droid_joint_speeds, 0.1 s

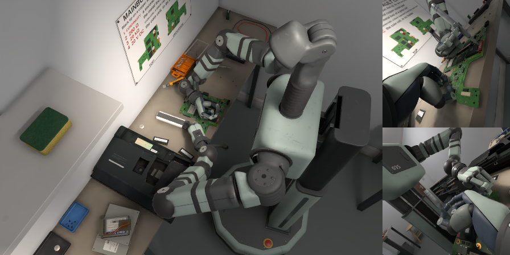R joints 78 32 37 75 -41 -94 -17, 288 -147 820, -100 -1 1, -1 100 -5, 0, tips 15 30 90, 16 46 91, 5 37 54, -9 36 48. L joints 75 25 47 122 -32 45 -113, 366 -62 760, 25 -33 -91, -56 72 -41, 5, tips 14 -27 90, 15 -53 91, 5 -36 63, -8 -34 56. Torso joints 673. Base. Camera 153 550 1971, 17 -45 -87, -95 -30 -4

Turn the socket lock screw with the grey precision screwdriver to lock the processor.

[0.08, 0.63, -0.21, 0.57, -0.18, 1.00, -0.08, 1.00, 0.000, 0.000, 0.000, 0.000, 0.000, 0.000, 0.000, 0.010, -0.010, 0.000, 0.000, 0.000, 0.00, 0.00, 0.00, 0.00, 0.00, 0.00, 0.00, 0.90, 0.000, 0.000, 0.000, 0.000, 0.000, 0.000, 0.000, 0.000, 0.000, 0.000, 0.000, 0.000, 0.000, 0.000, 0.000, 0.00]
